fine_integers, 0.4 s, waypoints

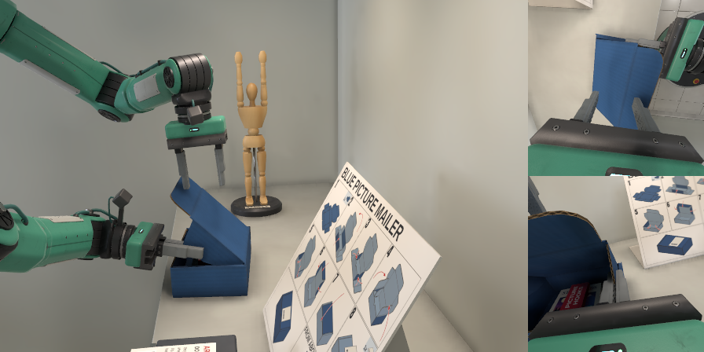R 558 34 858, 98 -3 -17, -3 -100 -1, 2. L 570 127 969, 8 1 -100, -100 4 -8, 60. Base. Camera 686 -1004 1266, 0 97 -25, 100 -1 -3
55845,3443,85764,23981,-512,20149,210,56969,12674,96852,-21352,22169,-815,5959,0,0,0

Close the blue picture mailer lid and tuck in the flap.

55819,3402,85510,24090,-521,19962,0,55517,12907,93451,-21022,21788,-1716,5959,8,7,-5
